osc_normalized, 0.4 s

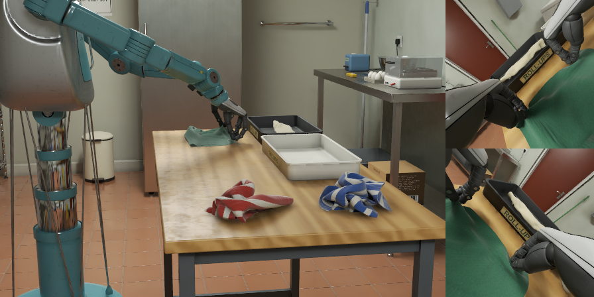R 623 -101 21, -3 1 -100, 99 15 -3, 0, tips 13 44 125, 22 51 126, 4 53 125. L 607 78 35, 2 -5 -100, -99 14 -3, 0, tips 16 -45 123, 21 -55 126, 4 -51 123. Base. Camera 305 -2220 437, 13 97 -21, 99 -13 -1

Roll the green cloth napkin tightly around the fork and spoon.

[-0.013, 0.016, 0.042, 0.025, 0.020, 0.013, 0.26, -0.004, -0.080, -0.004, -0.003, 0.073, -0.006, 0.000, 0.078, 0.001, -0.018, -0.007, 0.090, -0.060, -0.011, 0.001, 1.00, 0.000, 0.000, 0.000, 0.000, 0.000, 0.000, 0.000, 0.000, 0.000, 0.000, 0.000, 0.000]
